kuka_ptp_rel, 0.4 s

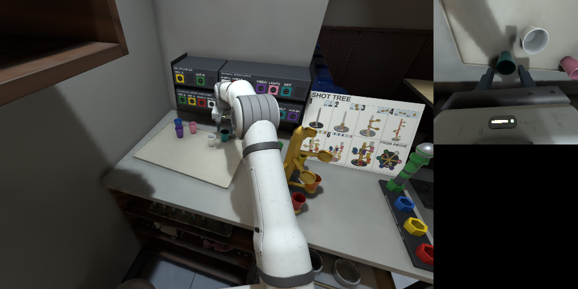R joints -3 48 63 -5 59 24, 785 15 75, 19 -7 -98, 32 95 0, 54. Torso joints 379. Base. Head -6 39. Camera 9 141 621, 77 -8 -63, -11 -99 0

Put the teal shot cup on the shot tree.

PTP_REL {A1 0.02, A2 0.81, A3 0.80, A4 -0.09, A5 -1.60, A6 0.15}
